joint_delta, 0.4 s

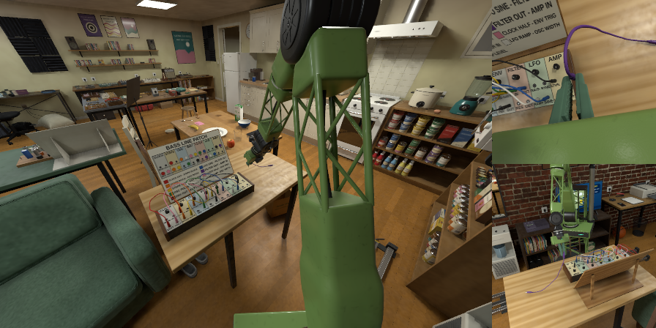R joints -7 26 121 73 14 -99, 792 152 963, 43 29 -86, 59 -81 2, 9. Torso joints 554. Base. Head -2 35. Camera 28 192 1493, 82 -3 -57, -3 -100 0

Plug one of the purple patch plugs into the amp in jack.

R487521536824516184491 B500500500 E499500
